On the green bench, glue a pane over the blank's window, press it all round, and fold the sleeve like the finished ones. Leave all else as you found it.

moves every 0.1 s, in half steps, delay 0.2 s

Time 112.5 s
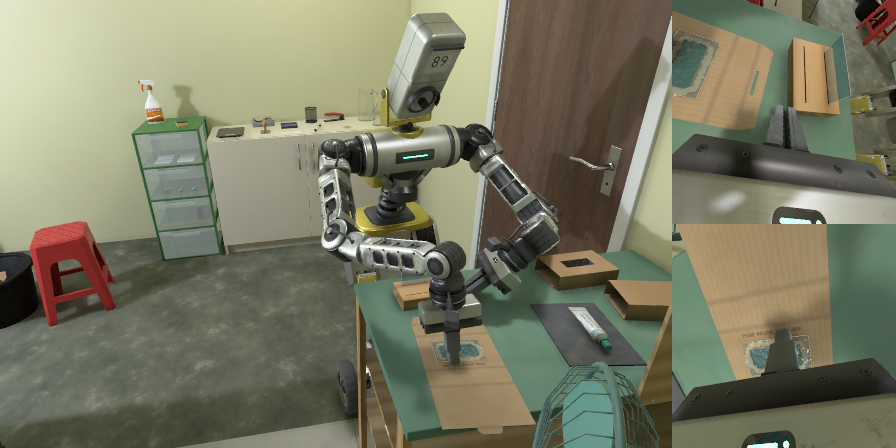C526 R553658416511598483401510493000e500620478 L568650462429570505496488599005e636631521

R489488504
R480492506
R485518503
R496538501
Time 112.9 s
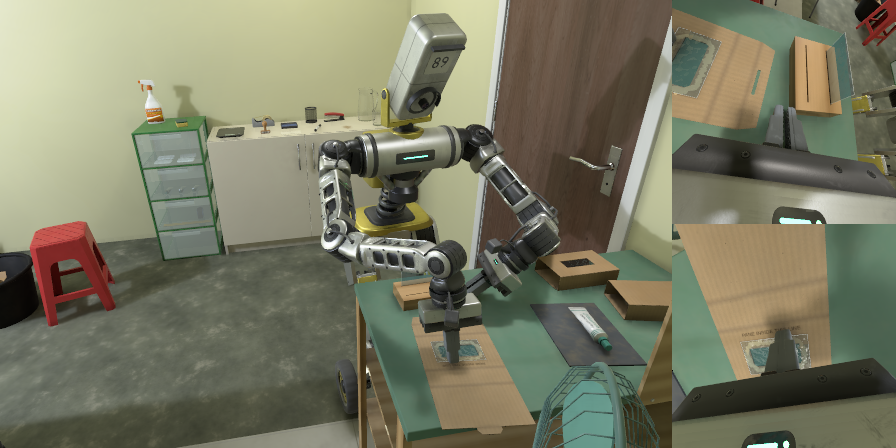C526 R552656417511598484401510493000e498620477 L568651461429570506496488599005e636632521

R500530500
hold
hold
hold
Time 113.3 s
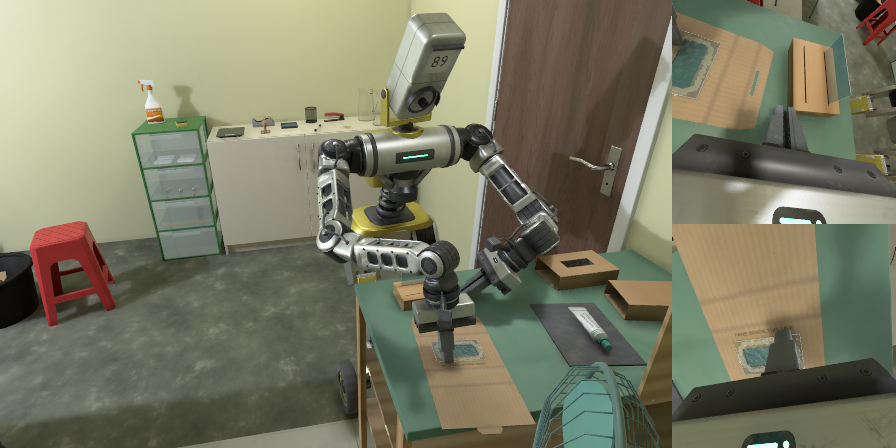C526 R550658417511598483401510493000e497620478 L568650462429570506496488599005e636631521

hold
L490504491
L478506487
L473506485
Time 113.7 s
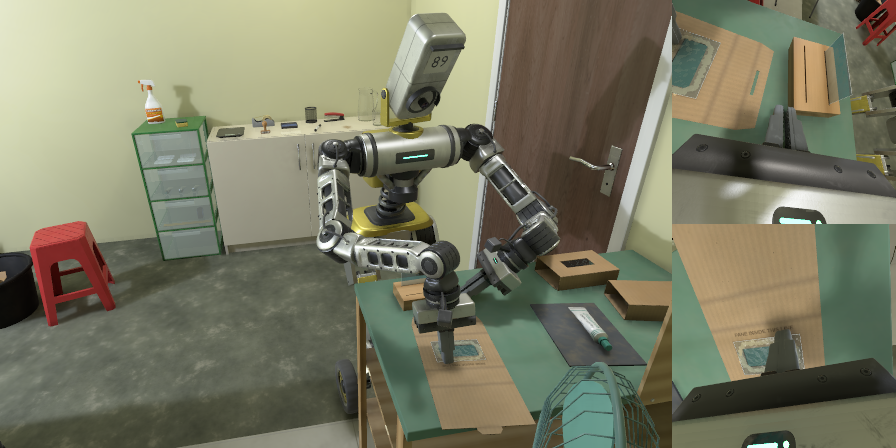C526 R550658417511598483401510493000e497620478 L568651461429570506496488599005e636632521

L473506485
L473506485
L477508484
L486516489
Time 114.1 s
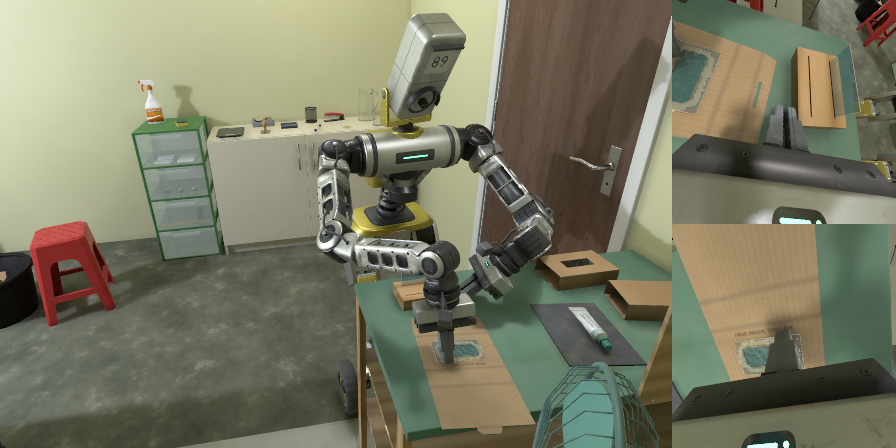C526 R550658417511598483401510493000e497620478 L561652459429570506496488599005e631631518

L496526493
L499526496
L501518494
L502510490
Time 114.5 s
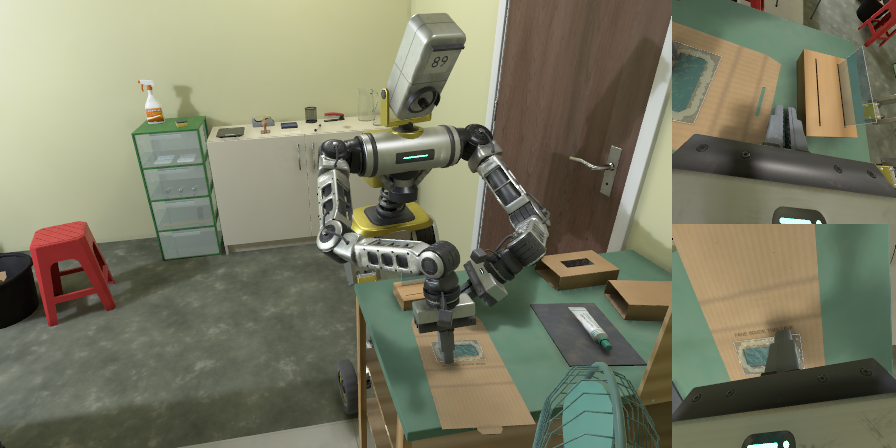C526 R550658417511598483401510493000e497620478 L559655457429570506496488599005e629631517

L501504486
L500504484
L501502486
L501498488500500500500
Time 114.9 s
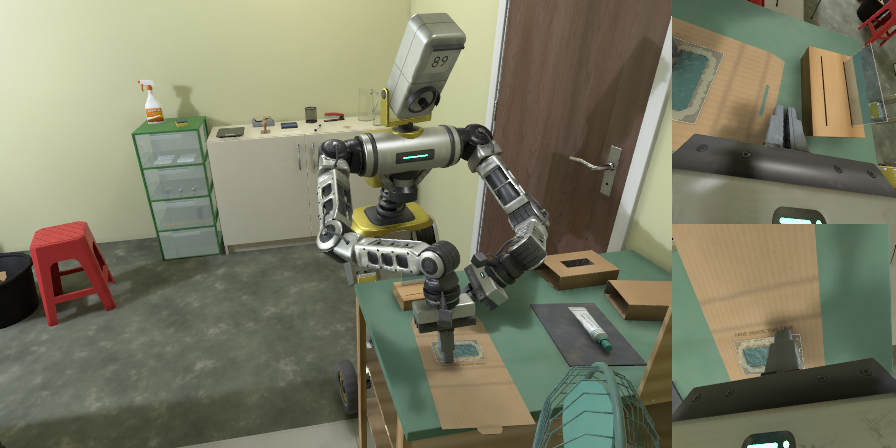C526 R550658417511598483401510493000e497620478 L560656456429570506497488599004e628631517

L500494490
R500530502 L498486489
L499478487
L499468485
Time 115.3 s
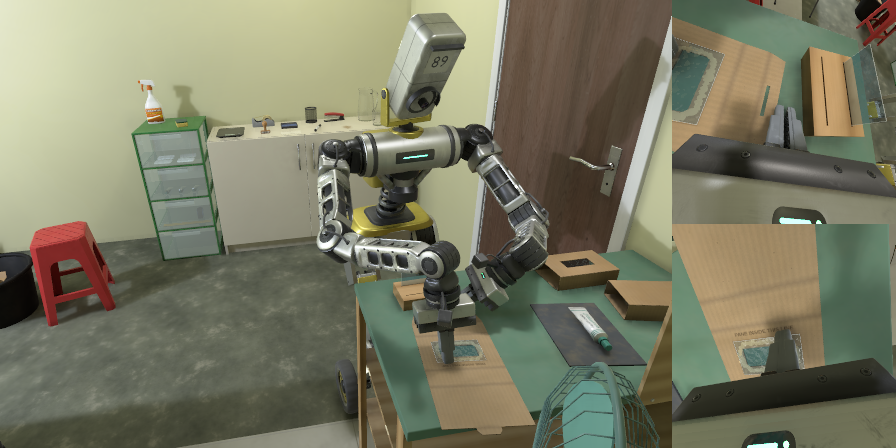C526 R550658417511598483401510493000e497620478 L560655456429570508497487599003e627630516

L499462479
L498458471
L498458463
L500464455
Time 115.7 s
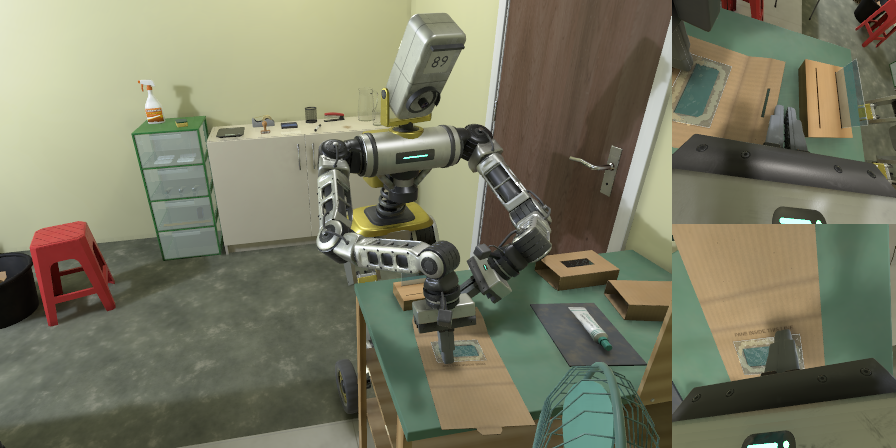C526 R550658417511598482401510493000e497620478 L560649454429570507497487599004e627627514

L500472449
L500482445
L500488447
L507488461
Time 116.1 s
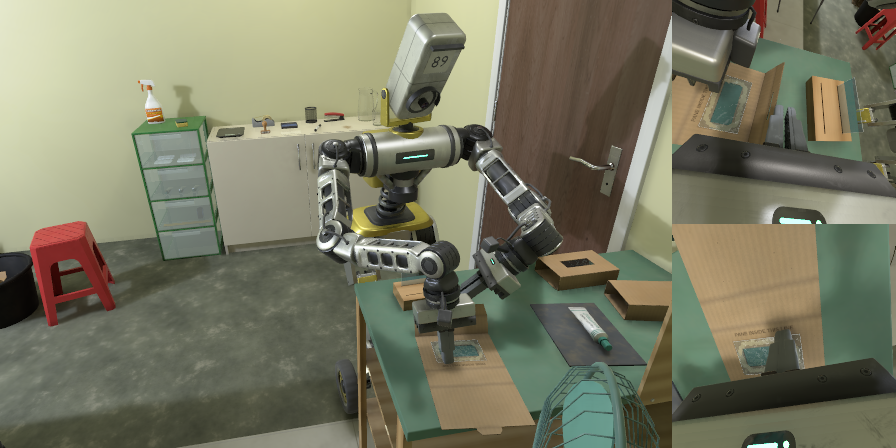C526 R550658417511598482401510493000e497621478 L560641445429570507497488599005e623619508

L516484477
L528486504
L533490526
L525498524
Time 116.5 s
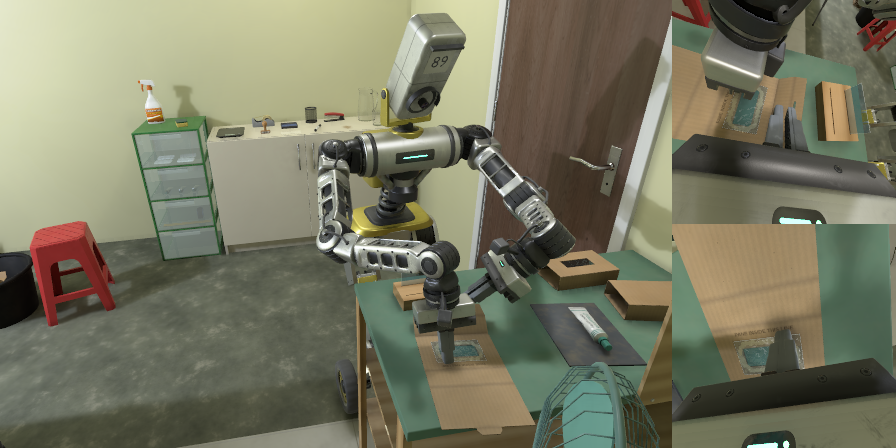C526 R550658417511598483401510493000e497620478 L562638438429570506497488599005e617610504

hold
hold
hold
hold
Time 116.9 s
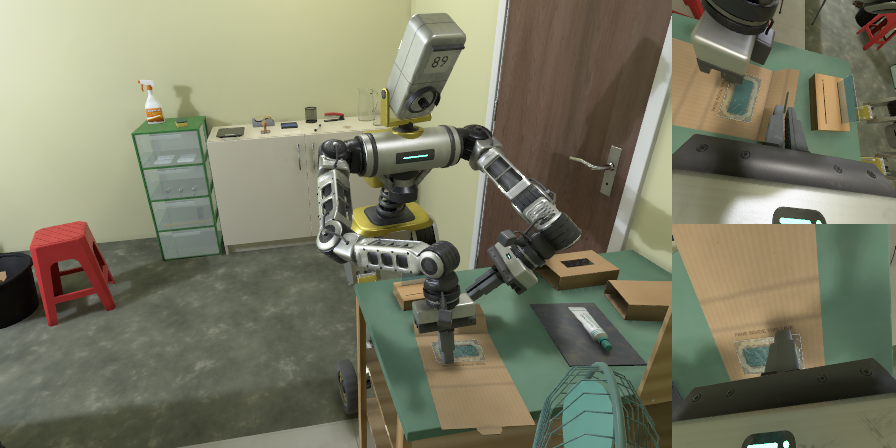C526 R550658417511598483401510493000e497620478 L566636443429570506497488599005e624614507

hold
L503500503500502500540
L507500506500502500540
L509508504500500500540e505512505
L508520500500500502539e502518509
L509540496488500506500
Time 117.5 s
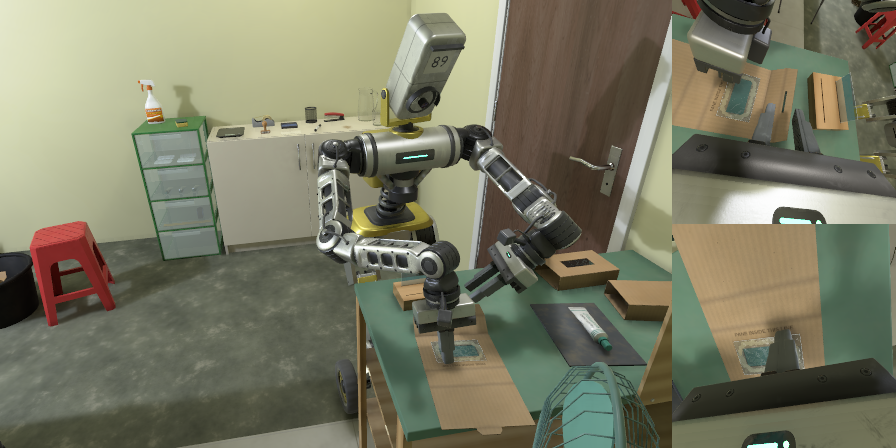C526 R550658417511598483401510493000e497620478 L567636444429570506498488599041e625614507

L512560491477500509500
L521570490482500508500
L527566492
L521550488
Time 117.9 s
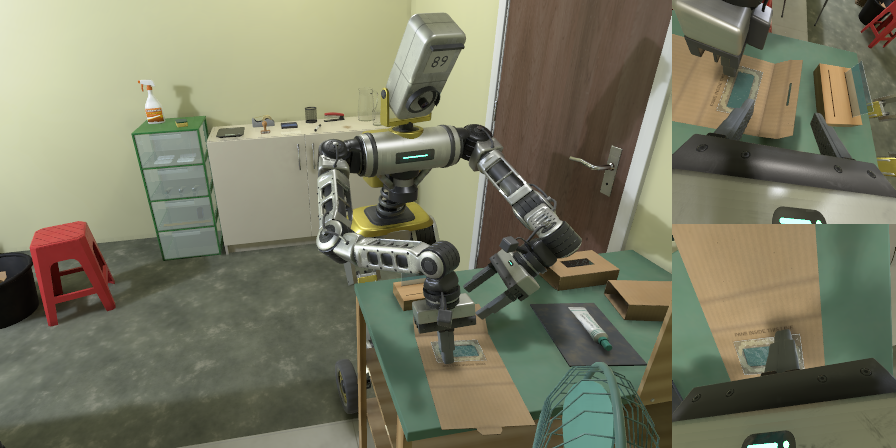C526 R550658417511598483401510493000e497620478 L569646443426568499498499600080e628624512

L512534484
L503520478
L500512473
L500506475
